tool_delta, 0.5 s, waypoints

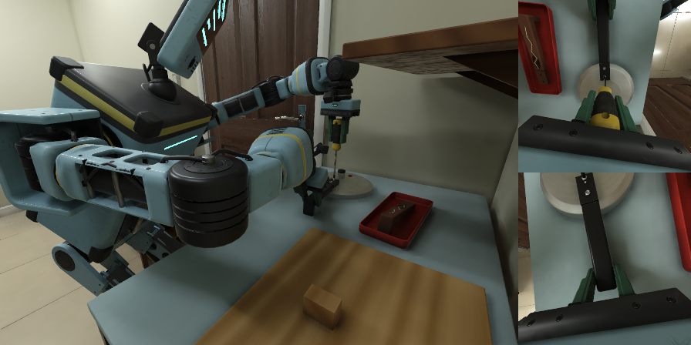R 145 308 616, 29 88 37, 78 0 -62, 32. L 248 153 743, 1 100 2, -59 -1 81, 33. Base. Camera 349, -1 33 94, 100 3 0

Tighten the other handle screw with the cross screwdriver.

R500500500500500500468 L500499495502501583467 B500500500
